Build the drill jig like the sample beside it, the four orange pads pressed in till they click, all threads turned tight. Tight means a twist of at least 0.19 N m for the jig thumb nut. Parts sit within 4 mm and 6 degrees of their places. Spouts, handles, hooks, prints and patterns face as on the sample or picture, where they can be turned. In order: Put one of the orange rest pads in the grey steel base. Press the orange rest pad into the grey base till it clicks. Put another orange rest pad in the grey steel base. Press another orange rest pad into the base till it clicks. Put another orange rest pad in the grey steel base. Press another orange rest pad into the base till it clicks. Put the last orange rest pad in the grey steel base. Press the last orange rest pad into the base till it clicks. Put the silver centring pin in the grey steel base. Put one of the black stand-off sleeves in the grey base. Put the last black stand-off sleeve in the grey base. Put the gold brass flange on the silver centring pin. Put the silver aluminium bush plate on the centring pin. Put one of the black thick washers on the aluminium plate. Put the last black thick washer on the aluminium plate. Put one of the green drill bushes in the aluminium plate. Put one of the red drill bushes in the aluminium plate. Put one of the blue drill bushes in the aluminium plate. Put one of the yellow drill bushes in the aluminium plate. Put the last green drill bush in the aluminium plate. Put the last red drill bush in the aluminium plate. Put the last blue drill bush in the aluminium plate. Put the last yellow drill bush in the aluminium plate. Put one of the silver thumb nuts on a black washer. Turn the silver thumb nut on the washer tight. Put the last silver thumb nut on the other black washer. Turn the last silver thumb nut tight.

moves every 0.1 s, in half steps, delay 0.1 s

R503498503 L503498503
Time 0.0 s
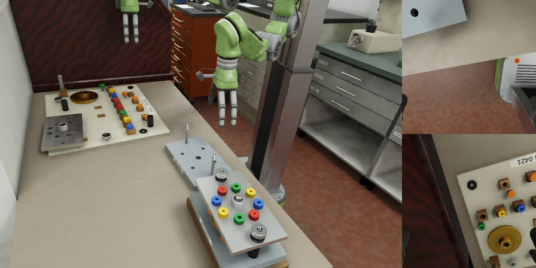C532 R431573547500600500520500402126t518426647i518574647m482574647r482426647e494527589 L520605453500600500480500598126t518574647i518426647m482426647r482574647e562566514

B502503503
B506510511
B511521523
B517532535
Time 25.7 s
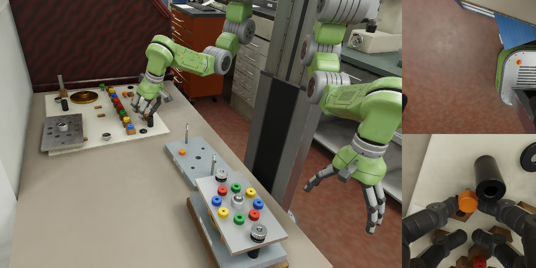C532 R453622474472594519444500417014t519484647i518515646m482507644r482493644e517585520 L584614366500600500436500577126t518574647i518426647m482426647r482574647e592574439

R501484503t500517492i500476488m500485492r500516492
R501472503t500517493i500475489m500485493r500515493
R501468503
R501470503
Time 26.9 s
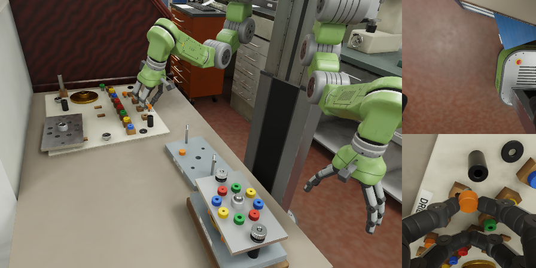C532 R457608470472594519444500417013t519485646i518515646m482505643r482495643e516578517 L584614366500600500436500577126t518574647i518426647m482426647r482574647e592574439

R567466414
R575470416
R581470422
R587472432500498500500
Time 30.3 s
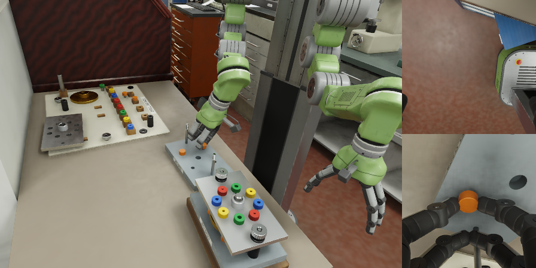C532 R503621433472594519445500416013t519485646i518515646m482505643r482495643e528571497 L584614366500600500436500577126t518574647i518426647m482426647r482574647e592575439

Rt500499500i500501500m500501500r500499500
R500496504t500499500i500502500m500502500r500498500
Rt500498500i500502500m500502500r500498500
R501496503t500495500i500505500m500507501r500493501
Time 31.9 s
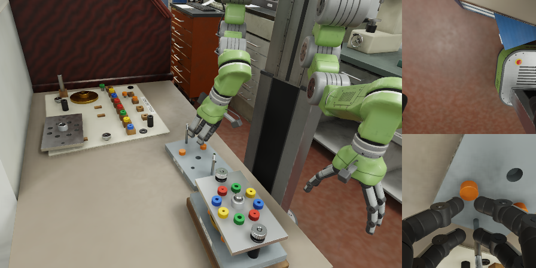C532 R503617433472594519445500416009t519488646i518513647m482511647r482489647e528569497 L584614366500600500436500577126t518574647i518426647m482426647r482574647e592575439

R501508503t500505500i500495500m500495500r500505500
R501516503t500504500i500495500
R501518503t500504498i500493497m500492496r500508496
R500524504t500515492i500478488m500476486r500524486
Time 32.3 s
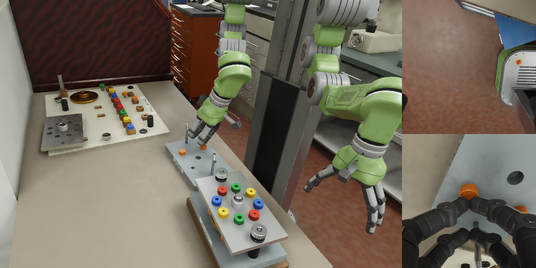C532 R504618432472594518445500416000t518494647i518507647m482507648r482493648e528570497 L584614366500600500436500577126t518574647i518426647m482426647r482574647e592575439

R499528506t500526483i500464474m500461472r500539472
R499528506t500531478i500458466m500455463r500545463
R499530506t501530479i500459467m500456464r500544464
R497532505i500459468e501508503
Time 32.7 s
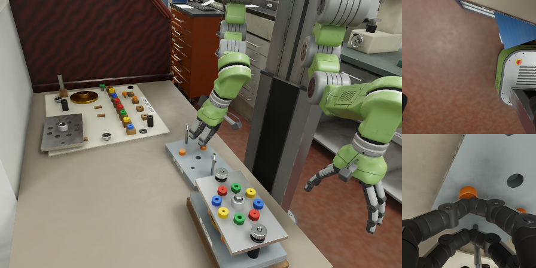C532 R504619432472594517445499416000t517496645i518505645m482505646r482495646e528571497 L584614366500600500436500577126t518574647i518426647m482426647r482574647e592575438

R497536505
R497540505
R497542505
R497544505
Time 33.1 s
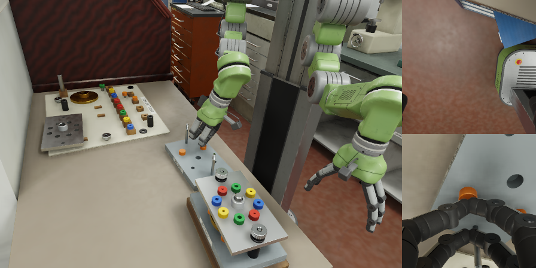C532 R504619432472595516445498416000t517496644i518505644m482504646r482496646e528570497 L584613367500600500436500577126t518574647i518426647m482426647r482574647e592575439

hold
hold
R499532506
R499518506t501529481i500460469m500457465r500543465
R499502506t501519489i500471481m500469478r500532478
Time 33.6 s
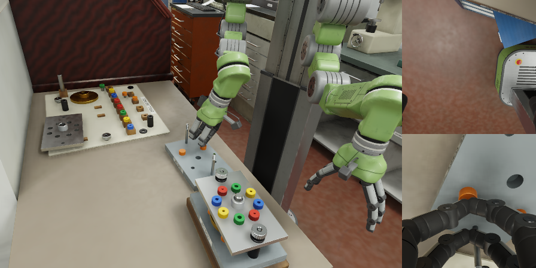C532 R504619432473595516445498416000t517496644i518505644m482504646r482496646e528571497 L584613367500600500436500577126t518574647i518426647m482426647r482574647e592575439

R499486506t501499498i500496496m500495494r500505494
R499474506t501484502i500515502m500515500r500485500
R502468505t501483502i500517502m500517501r500483501
R503480506i500516503r500484502
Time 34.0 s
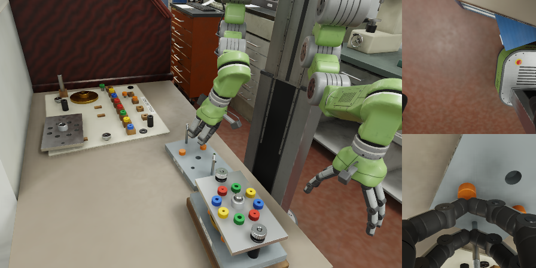C532 R503618432472594519445500416000t518493644i518505644m482506645r482495645e528569497 L584614365500600501436500577126t518574647i518426647m482426647r482574647e592575438

hold
hold
hold
hold
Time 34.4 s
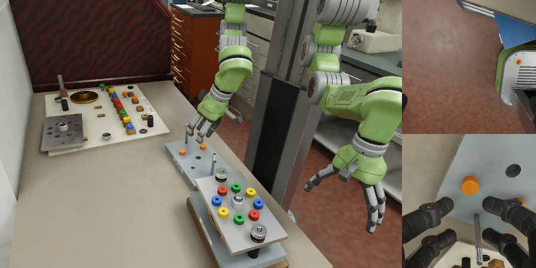C532 R504614433472594519445500416027t519478647i518521646m482521647r482478646e528567497 L584614366500600500436500577126t518574647i518426647m482426647r482574647e592575439

hold
R500478504
R500456504
R495430504499502502500
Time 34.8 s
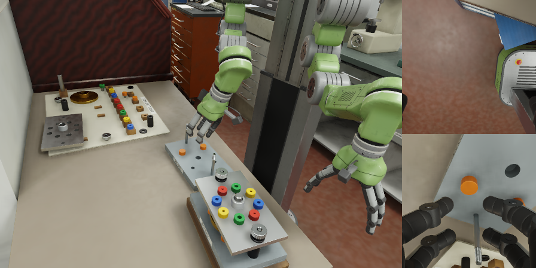C532 R504613433472594519445500416028t519478647i518522646m482522647r482478647e528566497 L584614366500600500436500577126t518574647i518426647m482426647r482574647e592575439

R488416505500504500500
R466422511500508500500
R444446519500508500500
R418476527500510500500
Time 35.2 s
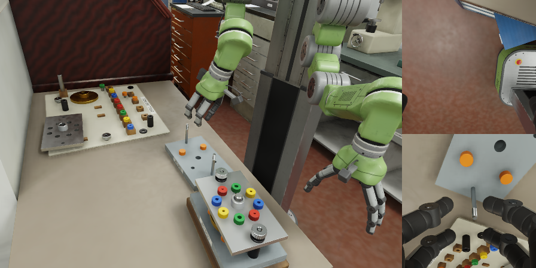C532 R501598433472594519443500418028t519478647i518522646m482522647r482478647e527555497 L584614366500600500436500577126t518574647i518426647m482426647r482574647e592575439

R398498534502512501500
R391514542502512501500e460510510
R393518547500512500500e460512514
R398520555500512500500
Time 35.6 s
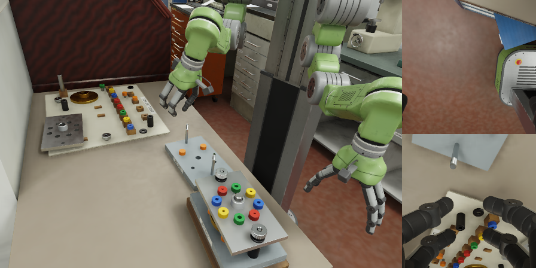C532 R481596440474594522437500423028t519478647i518522646m482522647r482478647e520554498 L584614366500600500436500577126t518574647i518426647m482426647r482574647e592575439

R403518562499512502500
R409518572499512502500
R415520581499512502500
R423520588501514503500
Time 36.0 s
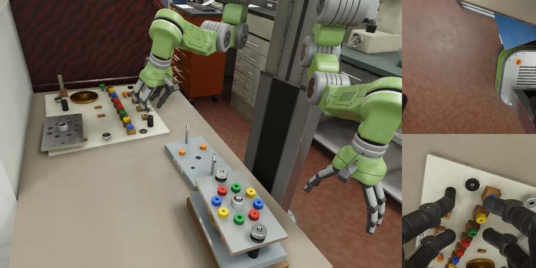C532 R461600452476594524430500428028t519478647i518522646m482522647r482478647e512559503 L584614366500600500436500577126t518574647i518426647m482426647r482574647e592575439

R431520594502514501500
R441520600502512501500
R448520604500512500500
R460518608500512500500
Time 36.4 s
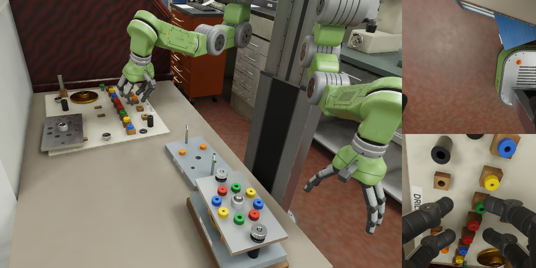C532 R447604468478594526424500435028t519478647i518522646m482522647r482478647e509564511 L584614366500600500436500577126t518574647i518426647m482426647r482574647e592575439

R467518612502512501500
R476518615502510501500
R482518614502510501500
R487520605502510501500
